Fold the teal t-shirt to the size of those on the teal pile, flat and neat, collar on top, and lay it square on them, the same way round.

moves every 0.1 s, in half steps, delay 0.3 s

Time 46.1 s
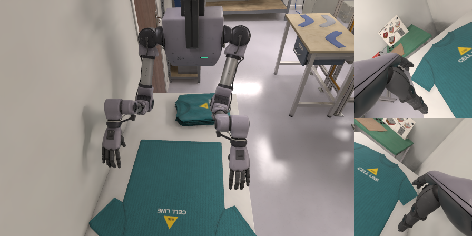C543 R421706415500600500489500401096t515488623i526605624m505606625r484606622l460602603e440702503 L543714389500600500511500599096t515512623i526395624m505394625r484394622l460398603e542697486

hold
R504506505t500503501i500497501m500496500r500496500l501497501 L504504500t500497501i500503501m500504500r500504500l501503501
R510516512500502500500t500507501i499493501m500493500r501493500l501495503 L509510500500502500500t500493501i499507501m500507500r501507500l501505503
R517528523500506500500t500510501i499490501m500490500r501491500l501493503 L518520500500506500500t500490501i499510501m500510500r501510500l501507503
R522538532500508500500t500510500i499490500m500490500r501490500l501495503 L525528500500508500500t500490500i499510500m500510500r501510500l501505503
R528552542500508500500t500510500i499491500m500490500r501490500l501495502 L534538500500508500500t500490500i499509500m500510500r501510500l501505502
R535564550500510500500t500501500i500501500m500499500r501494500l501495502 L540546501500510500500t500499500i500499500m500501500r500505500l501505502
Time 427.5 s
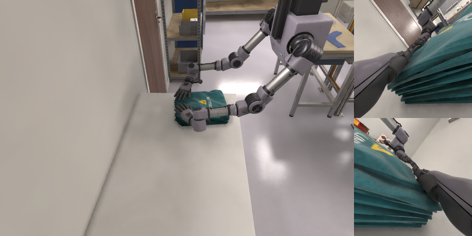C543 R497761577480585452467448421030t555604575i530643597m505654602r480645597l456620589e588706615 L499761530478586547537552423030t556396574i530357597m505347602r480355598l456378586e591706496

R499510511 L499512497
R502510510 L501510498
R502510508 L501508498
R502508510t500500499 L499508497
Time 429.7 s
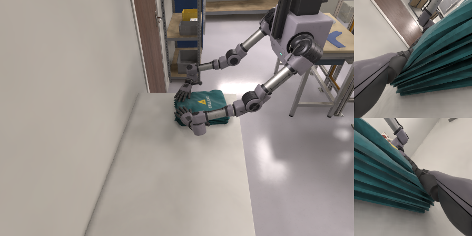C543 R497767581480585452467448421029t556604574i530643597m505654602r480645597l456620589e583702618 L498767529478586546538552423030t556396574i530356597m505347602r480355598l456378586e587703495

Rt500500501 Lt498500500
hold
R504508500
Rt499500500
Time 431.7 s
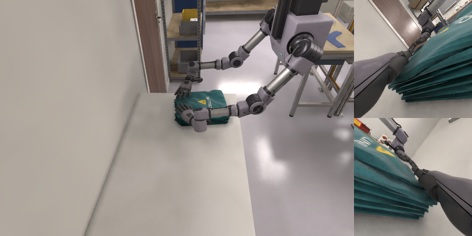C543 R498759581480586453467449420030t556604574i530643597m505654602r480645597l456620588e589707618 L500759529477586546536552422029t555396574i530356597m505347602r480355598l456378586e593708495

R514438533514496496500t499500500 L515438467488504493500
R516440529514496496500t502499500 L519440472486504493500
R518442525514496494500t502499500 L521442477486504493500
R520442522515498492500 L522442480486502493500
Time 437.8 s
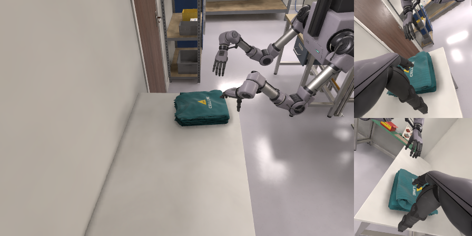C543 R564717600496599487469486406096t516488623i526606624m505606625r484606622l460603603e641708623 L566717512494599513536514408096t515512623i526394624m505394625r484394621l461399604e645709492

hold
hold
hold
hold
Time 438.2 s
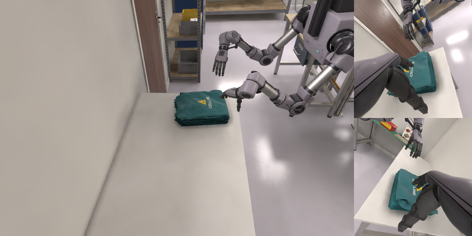C543 R564717600496599487469486406096t516488623i526606624m505606625r484606622l460603603e641708623 L566717512494599513536514408096t515512623i526394624m505394625r484394621l461399604e645709492

hold
hold
hold
hold
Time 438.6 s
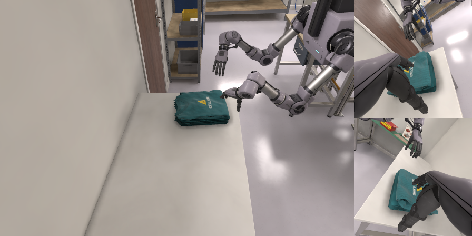C543 R564717600496599487469486406096t516488623i526606624m505606625r484606622l460603603e641708623 L566717512494599513536514408096t515512623i526394624m505394625r484394621l461399604e645709492

done
